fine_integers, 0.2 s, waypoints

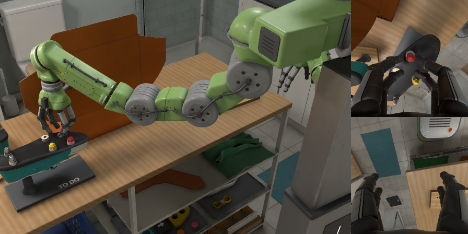R 416 -342 113, 0 0 -100, 0 100 0, 126, tips 18 -74 147, 18 74 147, -18 74 147, -18 -74 147. L 447 640 194, -4 5 -100, -79 -61 0, 24, tips 19 20 147, 18 -20 147, -18 -20 147, -18 19 147. Base. Camera -613 790 982, 71 -38 -59, -47 -88 1
41584,-34214,11318,-2,-31396,16,12610,1842,-7383,14667,1842,7366,14673,-1842,7366,14673,-1842,-7365,14673,44726,63952,19385,-27887,13780,982,2358,1884,1987,14690,1842,-1971,14663,-1842,-1961,14655,-1842,1949,14650,0,0,0

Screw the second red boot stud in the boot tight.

41582,-34261,11306,-1,-31408,-2,12610,1842,-7381,14668,1842,7362,14675,-1842,7362,14675,-1842,-7362,14675,44115,63219,19254,-30681,6129,1085,2298,1882,1984,14694,1842,-2037,14665,-1842,-1904,14589,-1842,1893,14584,7,-27,-5
